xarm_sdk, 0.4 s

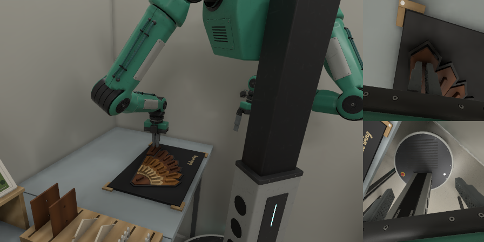R 177 -132 179, -3 15 -99, 12 -98 -16, 110. L 383 233 46, -1 0 -100, -57 -82 0, 7. Base. Camera -623 543 561, 86 -38 -34, -38 -92 7
right.set_servo_cartesian([177.0, -131.8, 179.0, -171.0, 0.4, 6.8])
right.set_gripper_position(850)
left.set_servo_cartesian([382.7, 232.6, 45.8, 179.9, 0.3, -34.8])
left.set_gripper_position(55)
base.move(0.0, 0.0, 0.0)

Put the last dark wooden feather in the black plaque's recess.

right.set_servo_cartesian([177.0, -131.9, 178.9, -171.0, 0.4, 6.8])
left.set_servo_cartesian([381.6, 231.9, 36.6, 179.9, 0.4, -34.8])
left.set_gripper_position(49)
